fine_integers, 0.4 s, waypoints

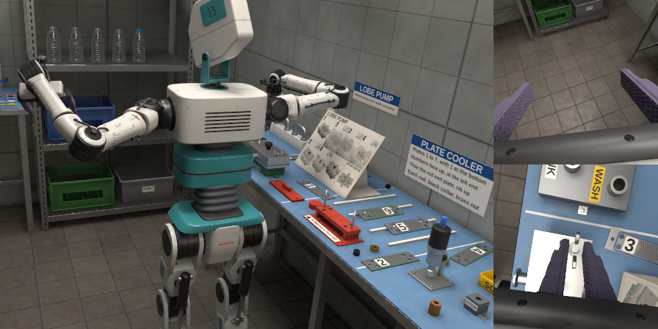R 412 -412 176, 27 -2 -96, 4 -100 3, 20. L 250 523 334, 70 -27 -66, -27 -96 10, 128. Base. Camera -1520 669 833, 83 -43 -36, -43 -90 9
41162,-41198,17618,30877,639,4259,1985,24981,52289,33362,26751,-3065,11717,12800,0,0,0

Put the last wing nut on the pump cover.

41281,-39041,14289,31228,1314,4347,129,24988,52354,33352,26742,-3065,11722,12800,33,-1,0
